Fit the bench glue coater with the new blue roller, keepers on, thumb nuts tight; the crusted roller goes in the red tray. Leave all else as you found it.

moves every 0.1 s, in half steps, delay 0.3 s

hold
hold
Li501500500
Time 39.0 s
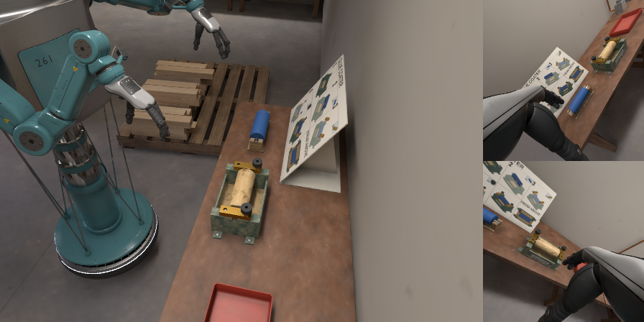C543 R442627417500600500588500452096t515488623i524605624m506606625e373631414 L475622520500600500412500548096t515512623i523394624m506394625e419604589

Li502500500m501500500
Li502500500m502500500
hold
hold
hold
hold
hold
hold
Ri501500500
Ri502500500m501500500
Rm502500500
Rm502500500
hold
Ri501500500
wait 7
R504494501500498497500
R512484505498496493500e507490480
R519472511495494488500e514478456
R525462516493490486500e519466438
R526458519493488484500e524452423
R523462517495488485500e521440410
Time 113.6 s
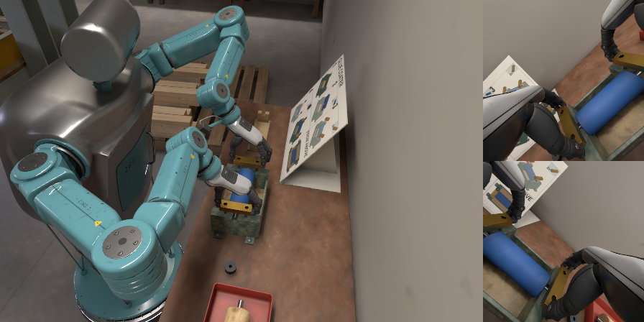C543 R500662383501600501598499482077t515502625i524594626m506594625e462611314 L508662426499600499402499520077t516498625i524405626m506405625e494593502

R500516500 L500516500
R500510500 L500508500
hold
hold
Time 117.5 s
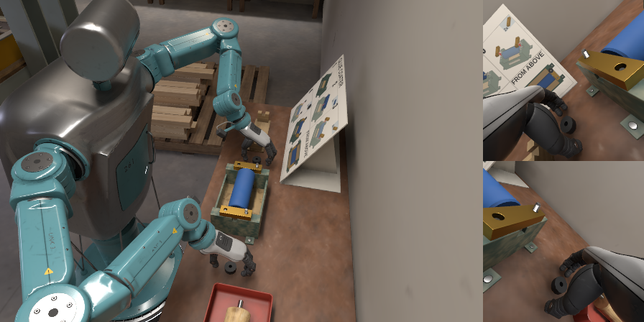C543 R498685353500600500598500482057t515511625i524584626m506580626e437624295 L517684452500600500402500519055t515489624i524417626m506420625e487611526

Rt500511500i500487500m500494500 Lt500490500i500511500m500505500
Rt500511499i500493499m500496499 Lt500491500i500506500m500504500
Rt500504499i500498499m500496498 Lt500498499i499501499m500503499
Rt501511496i499495498m500491496 Lt501490497i499504498m500509497
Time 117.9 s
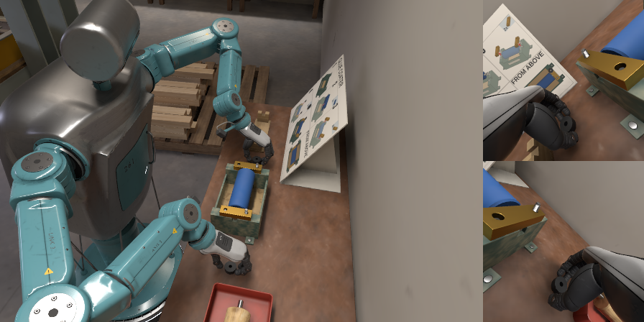C543 R498685353500600500598500482030t515522625i524569626m506565626e437624294 L517684452500600500402500519028t515476624i524432626m506435625e487611526

R500492500t501515495i498493498m500489496 L500496500t501486495i499507497m500510495
R500478500 L500488500i499506498
R500456500500486500500t501517496i499493498m499489496 L500474500500498500500t500484495i499507498m499511496
R500438500500460500500 L500464500t500484496m499510497
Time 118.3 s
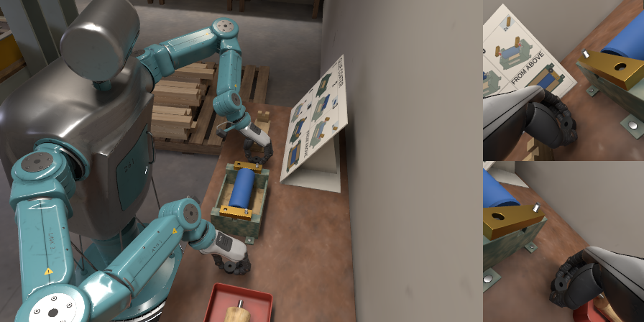C543 R498685353500600500598500481023t515525625i524563625m506563625e437624295 L517684452500600500402500519022t516474625i524437625m506437626e487611526

R500432500500436500500 L498452499500486500500
R499436502500418500500t501518495i499493498 L497442500502468501500e508462478
R500444503502410501500t501522494i499491498m500487495e461472487 L500436497502454501500e517454462
R503450505502406501500t502524492i498490497m499486494 L501438496502446501500t500481495i499507498m500511495e520456449
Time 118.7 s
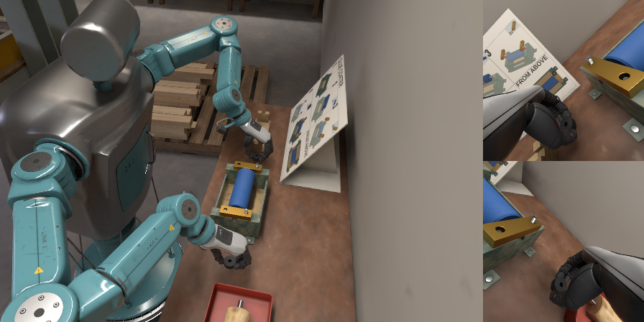C543 R498677353500600500600500494022t516526624i524562625m506562626e433621293 L517680452500600499402500518021t516474624i524438625m506437626e486609526

R507454511501406498500m499486494 L501442493500440500500t500479494i499508498m499512495e523458443
R508460518501402498500 L499448486500438500500t501477493i498509498m499514494e526462433
R510464525500398500500t501523493 L500454479503440500500e524466423
R511470533500396500500 L499462470503440500500i498509497e522464413
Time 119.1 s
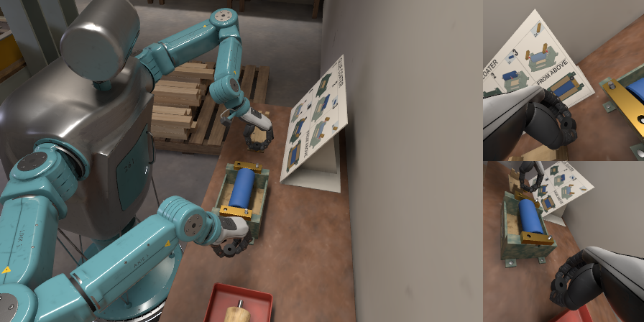C543 R498664354499600500585501553021t516526624i524561625m506562626e426615290 L517667451500600500401500489020t516474624i524438625m506438626e488601520

R511478539502396501500 L497472463502442501500e511452407
R513484543502396501500 L499478455500440500500e501442398
R513492546500396500500 L497486448500438500500e495448393
R515496547498396499500 L497494439500434500500e491462382
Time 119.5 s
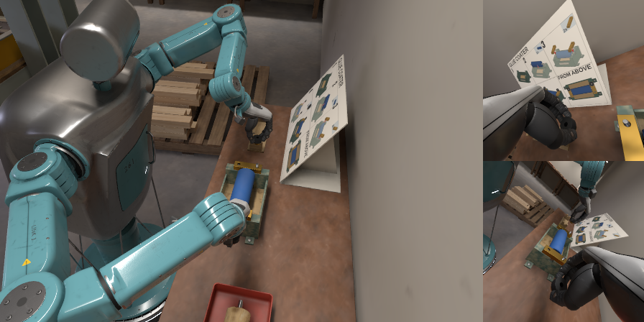C543 R500657358500600499528500596021t516526624i523562625m506562626e437614295 L517658447500600500415500447020t516473624i523439625m506438626e493593505

R516500548498396499500 L497500436500434500500e491482384
R517504554500398500500 L497504439500444500500e495504404
R517508557500404500500 L497508448500456500500e500518426
R515514550498422499500e552490600 L500516466500472500500
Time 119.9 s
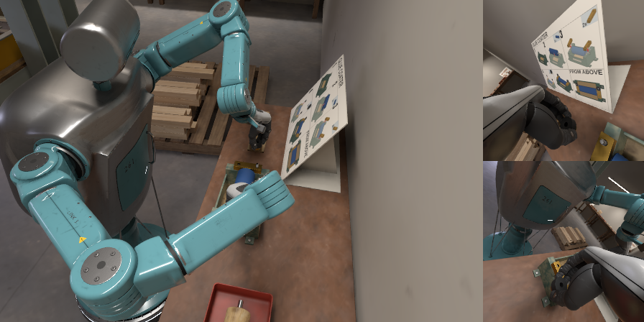C543 R503654368500600500455500589021t516526624i523562625m506562626e458614310 L516654437500600500447500415020t516474624i523439625m506438626e492583482

R513518534498446499500e530490573 L498516480500484500500
R507514516498474499500 L499512492
R503506505498492499500 Lt499484496i500504499m500510496
R500502500t500516496i499495498m500489495
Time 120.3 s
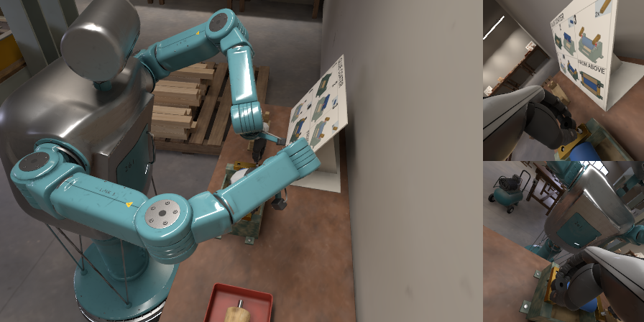C543 R506656379499600501409499542021t516526624i523562625m506562626e473613333 L516656426500600500478500402020t516474624i523439625m506438626e492585466

hold
hold
R499500502 L500500503
R497500503 L500502506
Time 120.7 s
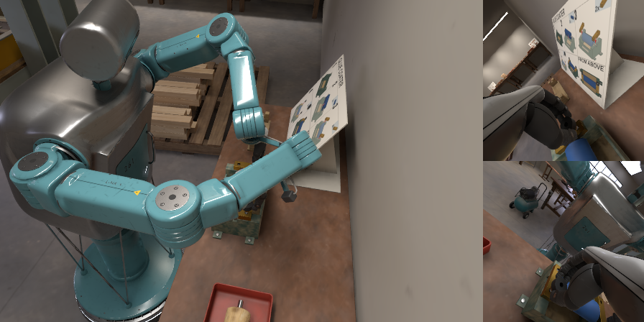C543 R507658381500600500405500530021t516526624i523562625m506562626e475613338 L516658425500600500481500402021t515474624i524439625m506438626e492586464

R497504503 L502504504
R499508502 L502506501
R500510500 L500508500
R500510500 L500510500
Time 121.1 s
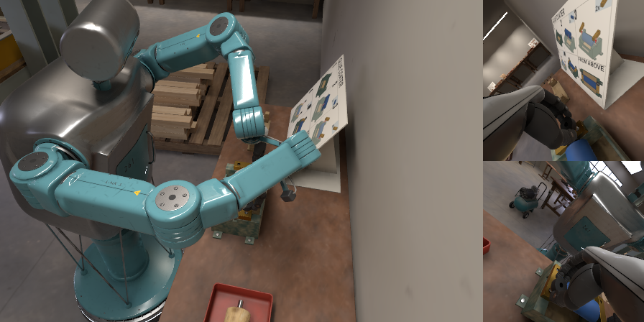C543 R507658381500600500405500531022t515525624i523562625m506562626e475613338 L516658425500600500481500402021t515474624i524439625m506438626e492586465

R500510500 L500510500
R500510500 L500510500
R500508500 L500508500
hold
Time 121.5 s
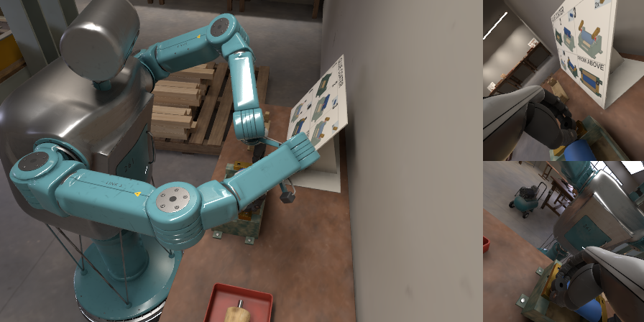C543 R507660381500600500405500531022t515525624i523562625m506562626e475614337 L516659426500600500481500402021t515474624i524439625m506438626e493587465

Rt499518495 Lt500481494i499506498m499512494
Rt500521494i499493498m499488495 Lt501478493m499513494
Rt500523493i499492498m499486494 Lt501476492i498508497
R500502500500510500500t501524492 L499502502500508500500m499514494
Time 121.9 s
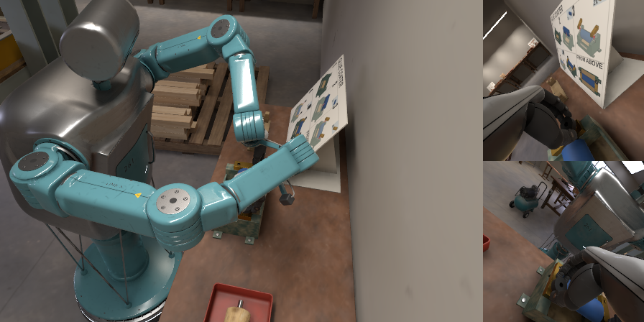C543 R507661381500600500405500531022t515526624i523562625m506562626e475615337 L516661426500600500481500402020t515474624i524439625m506438625e493588464

R502502501500546500500 L500502500499546502500
R502502501500584500500i499492497e472500434 L500502500499584502500i499507498
R503502503500604500500 L501502498500602500500
R504502501500608500500 L501502498500606500500e495476564
R506502500500608500500e444494415 L501502498500606500500
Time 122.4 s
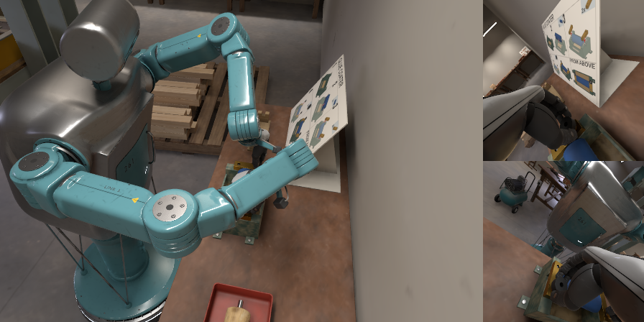C543 R507661381500600500413500550021t515526624i524562625m506562626e474615334 L516661425500600500461500408020t516473624i524439625m505438625e493587466

R506502500500606500500 L501502498498606499500
R505502497501606498500e438474434 L501502498497606500500e493500597
R505502497501606498500 L500502497499604502500
R505502497501600498500e452452464 L500502497500596500500t499477493
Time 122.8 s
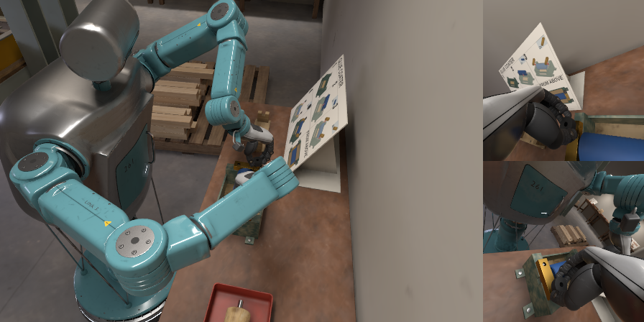C543 R507661382500600499472501596021t515526624i524562625m506562626e464615317 L516661425500600500408500461020t516473624i524439625m505438625e492582479

R505502497503590500500e465442483 L500502497500590500500
R504502495503584500500 L500502497499584502500
R504502495501582498500 L498502499499580502500e487520558
R504502495500580500500e498456517 L498502499499578502500
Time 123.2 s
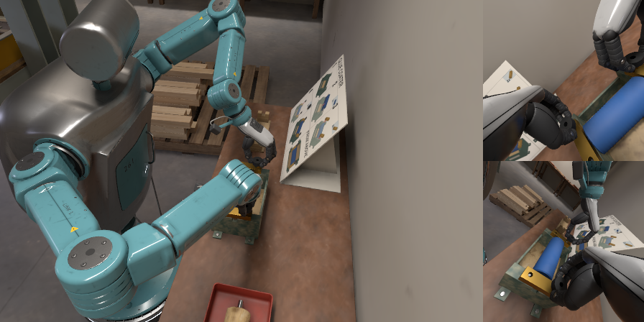C543 R507661382500600499542501591021t516526624i524562625m506562626e453607306 L516661424500600501405500531020t516473624i524439625m505438625e491584498

R504502495500578500500 L498502499499576502500
R504502493500576500500e518472531 L498502499497574500500
R504502493500576500500 L498502499498574499500
R502502494500578500500t499523493m499485493 L498500499500576500500
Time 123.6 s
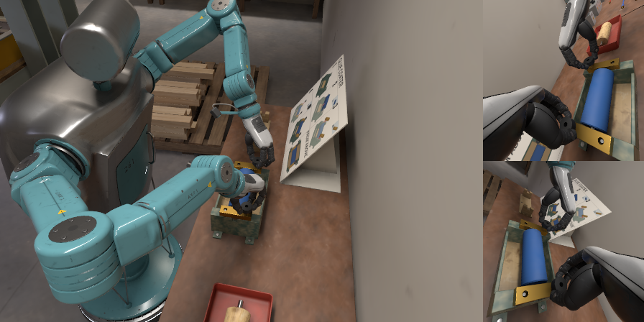C543 R507661382499600500585500553021t516526624i524562625m506562626e450597307 L515661424500600501438499578020t515473624i524439625m505438625e489588510

R502502494498578499500 L498500499500578500500
R501502493498584499500e542478565 L497502500500584500500
R501502493499594502500 L497502500500594500500
R499502492499604502500e546484584 L497500500500602500500
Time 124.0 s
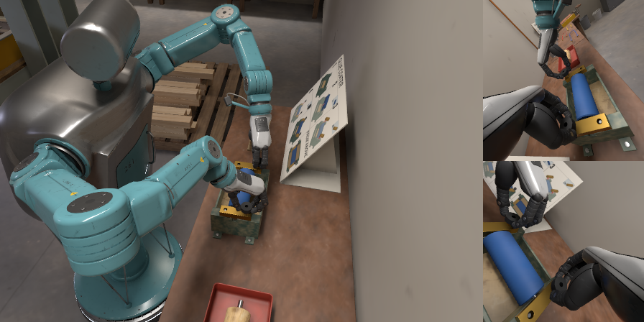C543 R508661381500600501600500501021t516526624i524562625m506562625e455592314 L515661424500600500486500599020t515474624i524439625m505438625e490597514

R498502493497608500500 L497500500500606500500
R498502493497608500500 L497500500498608499500e529520411
R497502495498608499500 L497502500498608499500t499477492
R494502495498608499500i499494498 L497502500501608498500e515502400
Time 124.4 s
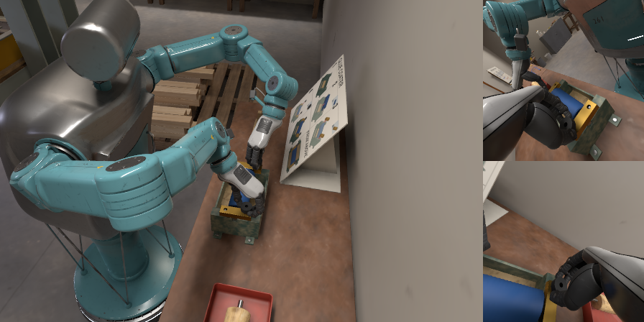C543 R508661381500600501579501438021t516525624i524561625m505561625e464588328 L515661425500600500552500586020t515473624i524439625m505438626e496609508

R494502495499608502500e522510561 L499502502501606498500
R495502496499590502500e513498556 L497500500501590498500
R496502499497552500500 L497500500501552498500
hold
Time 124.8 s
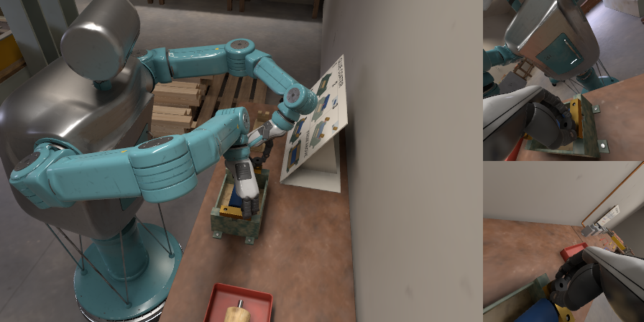C543 R507661381501600501514501401021t515525624i524561625m505561625e471591343 L515661425500600499597500525020t515474624i524440625m505438625e501612489

hold
R500500500t501521494i499495499m500488495 L501500496t499479494i499505498m500511495
R500498503t500509498i499498499m500495498 L502498494t499491498i500502499m500505498
R500498503500498500500t500499500i500500499m500500499 L502498494t500501500i499500500m500500499
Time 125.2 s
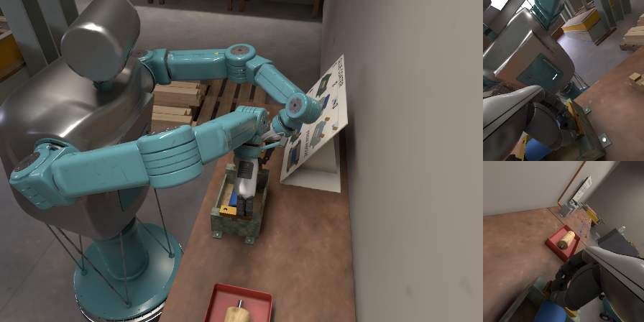C543 R507661381501600500481500402021t514525624i524561625m505561625e473591350 L515661426499600499600501494020t515474624i524440625m505439625e502612478

R500498503500490500500t500498500i500501500m500500499 L502498494503490497500i500499500m500499500
R502498501502454501500t500498500i500501500m500500499 L501498496503452497500t499502500i500499500m500499500
R502498501502412501500t500498500i500501500m500501500 L501500498501410498500t499502500i500499500m500498500e499498578
R500498503500390500500t500496500i500504500m500504500 L502500501501388498500t499504500i499497500m500495500
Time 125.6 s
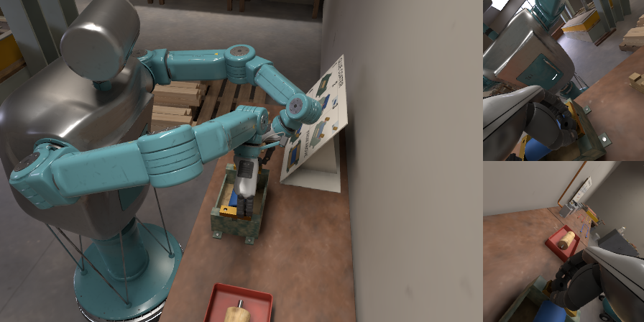C543 R507661381500600500483500402024t514524624i524563625m505563625e473591351 L515661425499600499600501494023t516476624i524438625m505437626e502612477

R499500502501386498500i500507500m500509500e468474433 L502498501503384500500t500504500i499492500m500492500e483488609
R500500500501386498500t500499500i500507500m501509500 L501498498500384500500t500501500i499492500m501494500
R498500499500386500500t501501500i500504500m501505500 L500500500500384500500t500499500i500495500e466472598
R497500500500388500500m501500500 L502500501500386500500t500498500i500499500
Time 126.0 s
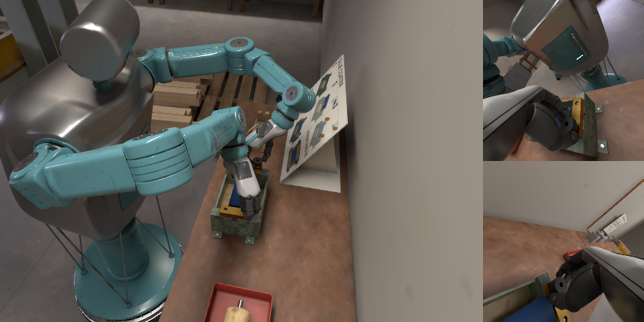C543 R507661381500600500544500410030t514521624i524566625m505567625e470587344 L515661425501600501584499554029t515479624i524435625m505433626e501612491

R498500499500392500500e449516406 L500500500500390500500e461438561
R500502497500406500500t500501500 L500500500498404499500e466424531
R500500497500422500500 L500498500498422499500
R500500500502432501500 L500500500498432499500
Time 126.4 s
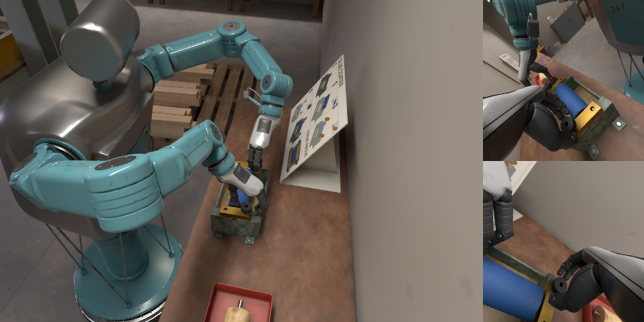C543 R507661382500600500596500471036t515521624i524571625m506572625e461586326 L515661425500600502518498598035t515478624i524428625m506429626e495606510

R501502498502434501500e469510463 L500502500500432500500
R500502497502432501500 L498500499500430500500e493470486
R498500499500430500500 L500500500500430500500e511514491
R502500501500430500500 L502500501499430502500e520534489
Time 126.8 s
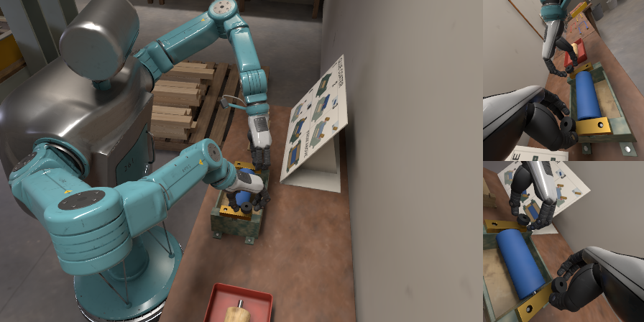C543 R507661382500600500596500527035t515522624i524571625m507572625e453590313 L515661425500600501462499592034t515478624i524429625m506429626e489592513

R503500500500430500500e500526487 L503498500498428499500
R503500497500430500500 L501498498500428500500
R500500497500426500500 L500498497500426500500
R500500500500416500500 L500502500500416500500
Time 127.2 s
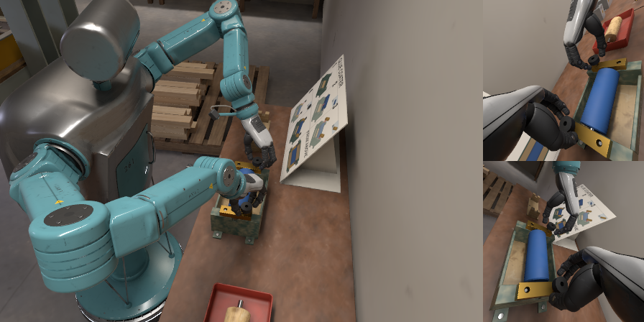C543 R507661382499600500571501570035t515522624i524571625m507572625e449592308 L515661425499600500422499563034t515478624i524429625m506429626e490591511

R500500500500404500500e543552524 L500502500500406500500
R500502500500396500500 L500502500502396501500
R499500502500388500500 L500502500502390501500
R500502500500384500500e567524579 L498502499502386501500e502500399
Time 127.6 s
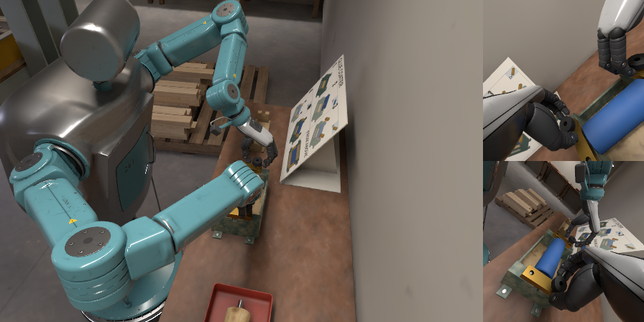C543 R507661381500600499523501597035t515522624i524571625m507572625e453603307 L515661424500600500400500510034t515478624i524429625m506429626e493589499

R502502501500384500500 L500500500502384501500e495498404
R500500500498384499500 L500500500503384500500
R500500500498386499500 L498500499503388500500e495512432
R502500501497418500500 L498502499502420501500e493506452
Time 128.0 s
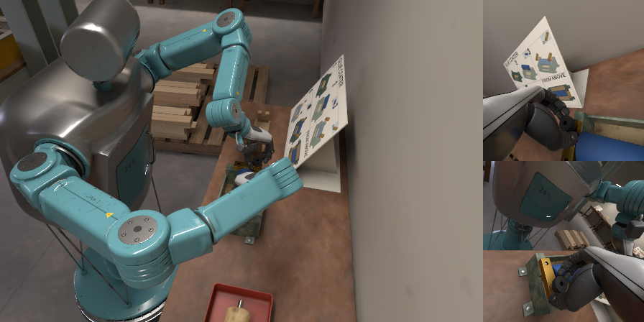C543 R507661381500600500446500584035t515522624i524571625m507572625e465611319 L516661424500600499423499436034t515478624i524429625m506429626e495588479

R500500500497462500500 L500500500500464500500
L500500500
hold
hold
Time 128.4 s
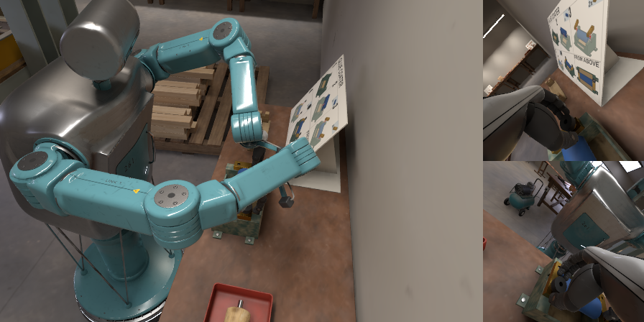C543 R507661381499600501405499532035t515522624i524571625m507572625e475612337 L516661425500600500480500402034t515478624i524429625m506429626e494590465

Rt500504500i500497500m500496500 Lt500496500i500504500m500504500
R502502501498502499500t500510500i500492500m500491500 Lt500491500i500510500m500506500
Rt500502500i499500501m500499500 Lt500490500i500505500
R500500500498508499500t501510498i499496500m500496499 L500500500500510500500t500496500i500500499m500506500
R498500499500546500500t501517495i499493498m499492497e487498463 L500500500498548499500t500497499i500504499m500503499
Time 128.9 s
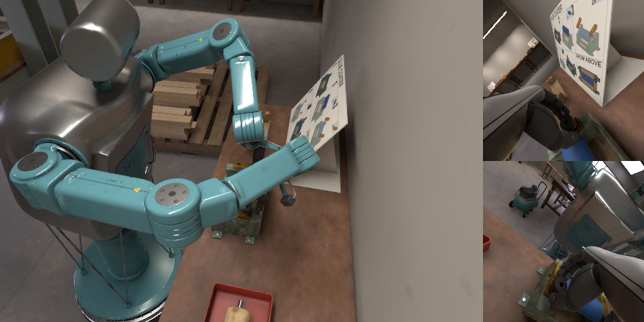C543 R507661381500600500405500531033t515523624i524571625m507571625e475612337 L516661424500600500481500402032t515477624i524430625m506430626e494590464

R498500499500588500500t502523493i499489497m499489496 L500500500498588499500t501488496i499510498m500506497e494472537
R498500499500612500500t502521493 L501500498500610500500t501480494i498513497m500509496
R500498500500616500500t503522492i499491497m500489496e442490405 L501500498500614500500t502478492i498513496m500511495
R500500500503616500500 L501500498498614499500e495482588
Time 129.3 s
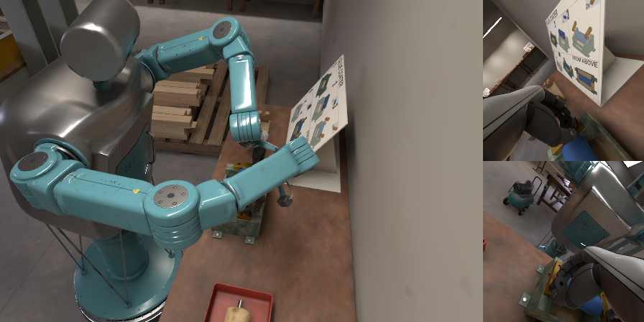C543 R507661381501600499410501543023t515529624i524566625m506566625e474612335 L516661425500600500467500405023t515472625i524433625m506434626e494589466

R500500500503616500500m500488496 L501500498497614500500
R500498500503614500500e434460438 L500498497499612502500e492504604
R502498501501610498500e442438461 L501498498499608502500
R502498501501596498500 L500498497498596499500
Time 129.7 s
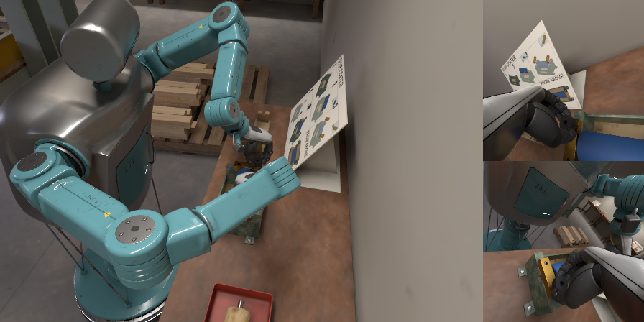C543 R507661381500600498470502595021t515530624i524565625m507566625e463609316 L515661425500600500409500458021t514471624i524435625m506435625e493584481

R502498501503580500500e472424508 L501498496498580499500
R502498501503572500500 L501498496499572502500
R500500500502568501500e491436526 L500498497499568502500t505478493e485504539
R500500500502566501500e501478514 L500498497499566502500
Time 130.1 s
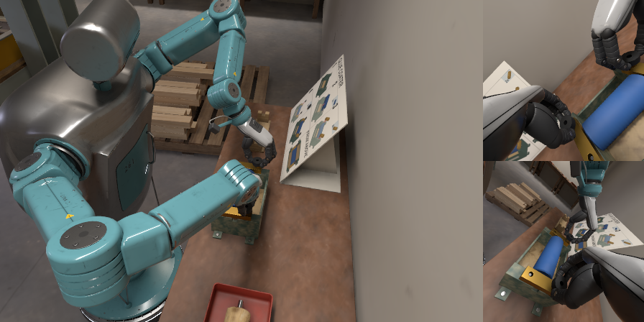C543 R507661381500600499545501589021t516529624i524564625m507566625e451599307 L515661425500600501406500533021t514471624i524435625m506435625e491586501

R500500500500566500500e512502510 L500498497499566502500
R502498501500568500500 L498498496499566502500
R503498500500572500500 L498498496499568502500t504477492m499508497e513554522
R503498500501574498500 L498498496499570502500
